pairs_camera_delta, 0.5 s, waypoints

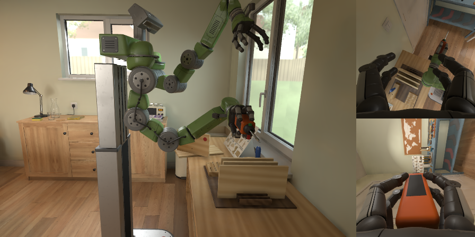R 219 24 674, -3 29 -96, 0 96 29, 28, tips 18 -21 144, 18 23 145, -18 27 146, -18 -24 145. L 305 -296 829, 31 89 -34, -91 18 -36, 90, tips 19 55 147, 18 -51 147, -18 -50 147, -18 49 147. Base. Camera 1362, 1 -98 -20

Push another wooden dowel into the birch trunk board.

R: position x=+18 y=+44 z=-10 rotation rx=+16.8 ry=+0.8 rz=-9.6 grip=-15 thumb thumb_x=-1 thumb_y=+35 thumb_z=-19 index index_x=+3 index_y=-49 index_z=-33 middle middle_x=+4 middle_y=-52 middle_z=-31 ring ring_x=+4 ring_y=+49 ring_z=-31 | L: position x=+17 y=+93 z=+53 rotation rx=+7.8 ry=+4.6 rz=-0.5 grip=-36 thumb thumb_x=+0 thumb_y=-16 thumb_z=-6 index index_x=+0 index_y=+22 index_z=-16 middle middle_x=+0 middle_y=+23 middle_z=-16 ring ring_x=+0 ring_y=-22 ring_z=-16 | base forward=+0 left=+0 turn_left=+0.0
